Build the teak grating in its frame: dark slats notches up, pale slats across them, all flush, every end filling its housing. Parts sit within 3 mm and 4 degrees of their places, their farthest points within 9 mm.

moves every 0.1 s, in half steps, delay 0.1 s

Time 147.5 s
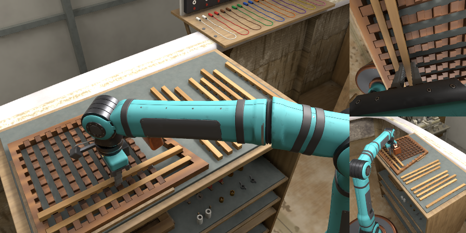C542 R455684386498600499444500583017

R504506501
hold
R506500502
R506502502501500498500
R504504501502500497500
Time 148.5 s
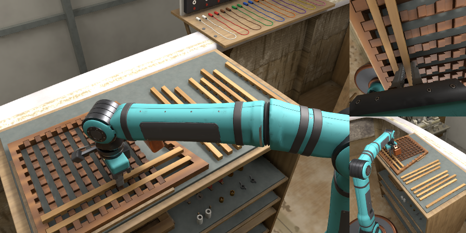C542 R456687386500600500444500583017

R501514498
hold
hold
R501506498
R501504498
R501502498
hold
hold
R503496499
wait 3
R503498499500500500511
hold
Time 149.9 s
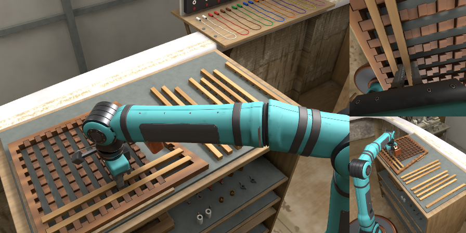C542 R456688386500600500444500583017

hold
hold
R501494498
R502484497
R503476495
R508478488
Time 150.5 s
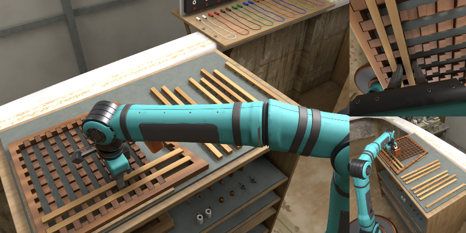C542 R456687386500600500444500583028

R514486483
R517496478
R516502480
R512508486
R504514493
